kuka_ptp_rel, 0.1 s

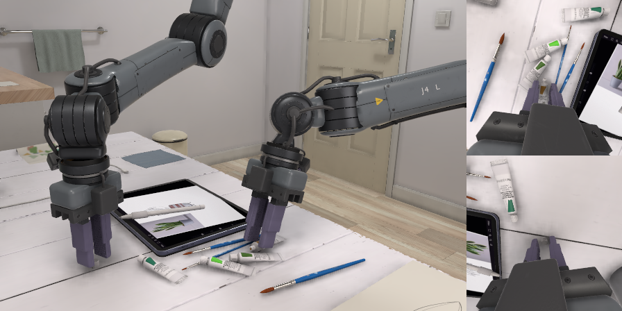R joints 20 6 -5 60 -35 -78 -55, 519 -228 24, 0 0 -100, 100 4 0, 23. L joints 9 12 -69 88 11 -69 46, 330 -44 23, 33 -8 -94, -23 -97 0, 23. Torso joints 553. Base. Camera 902 287 363, -80 -53 -29, -56 83 0

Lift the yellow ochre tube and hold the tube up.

R: PTP_REL {A1 0.10, A2 0.10, A3 -0.44, A4 -0.58, A5 0.35, A6 0.58, A7 -0.04}
L: PTP_REL {A1 -0.09, A2 0.04, A3 -0.09, A4 -0.28, A5 0.08, A6 0.34, A7 0.03}
